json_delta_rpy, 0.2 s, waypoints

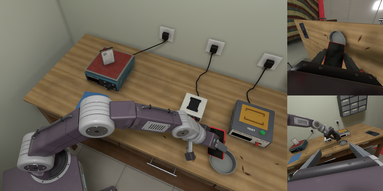R 364 -197 266, 73 60 -33, 62 -78 -4, 110. L 665 31 122, 60 -18 -78, -43 74 -51, 67. Camera 305 -163 888, 20 55 -81, 94 -35 -1

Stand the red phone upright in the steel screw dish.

{"right": {"position": {"x": -0.2, "y": 0.1, "z": 0.1}}, "left": {"position": {"x": 6.5, "y": -8.4, "z": 0.6}, "rotation": {"roll": 5.8, "pitch": -4.0, "yaw": -2.2}, "grip": 0.52}}
